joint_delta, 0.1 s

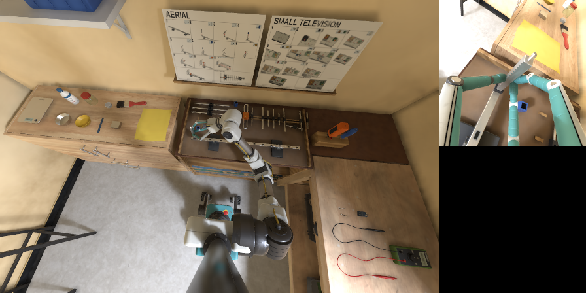R joints 55 6 -38 115 67 -93 75, 548 198 135, 2 76 -65, 100 0 2, 5, tips 0 -18 197, 6 2 200, 1 2 197. Torso joints 236. Base. Camera 164 1 932, 36 4 -93, 10 -99 0

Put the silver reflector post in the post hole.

R502499502501502501500518t500482500i502503500m492502502 B500500500
